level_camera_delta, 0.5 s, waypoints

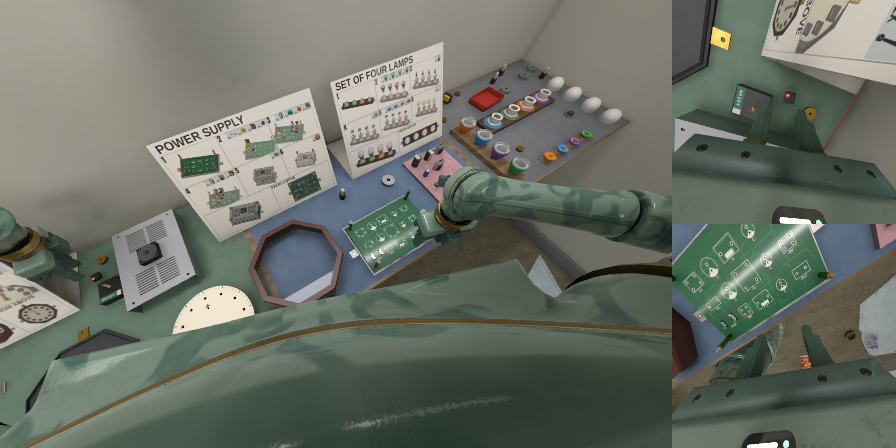R 234 526 222, 0 100 0, 98 0 19, 49. L -658 555 152, -12 99 -12, -63 1 78, 32. Base. Camera 627, 0 89 45, 100 0 0

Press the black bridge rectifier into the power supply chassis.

R500500500 L489536502500500502500 B500500500
